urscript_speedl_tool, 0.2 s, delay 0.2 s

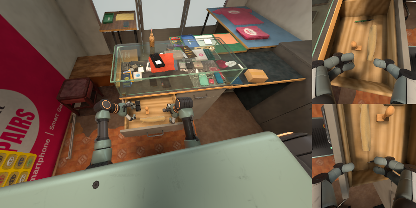R 97 686 326, -21 96 18, -11 -20 97, 40, tips 0 -29 129, 12 28 131, -12 28 130. L -152 669 345, 58 77 27, 20 19 -96, 40, tips 0 29 129, 12 -28 131, -12 -28 130. Base. Camera 841, 0 85 52, 100 0 0

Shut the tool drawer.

speedl(in_tool([-0.063, -0.193, -0.024, -0.53, -0.13, -0.06]), a=5) # right
rq_move(173) # right
set_thumb([0.000, 0.000, 0.000]) # right
set_index([0.000, 0.000, 0.000]) # right
set_middle([0.000, 0.000, 0.000]) # right
speedl(in_tool([-0.011, -0.011, -0.032, 0.05, 0.00, 0.04]), a=5) # left
rq_move(173) # left
set_thumb([0.000, 0.000, 0.000]) # left
set_index([0.000, 0.000, 0.000]) # left
set_middle([0.000, 0.000, 0.000]) # left
set_base([0.000, 0.000, 0.00])
